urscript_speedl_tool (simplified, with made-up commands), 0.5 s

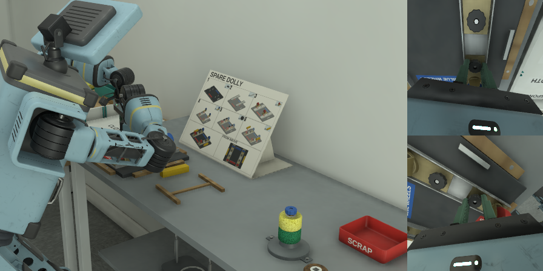R -237 765 1882, -1 100 0, -15 0 -99, 28. L -297 764 2098, 0 100 0, -42 0 91, 27. Base. Camera 809, 0 35 94, 100 0 0

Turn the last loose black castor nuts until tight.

right: speedl(in_tool([0.000, 0.000, 0.000, -0.01, -0.01, 1.14]), a=5)
right: rq_move(155)
left: speedl(in_tool([0.002, -0.001, 0.000, 0.00, 0.00, 1.14]), a=5)
left: rq_move(166)
set_base([0.000, 0.000, 0.000])
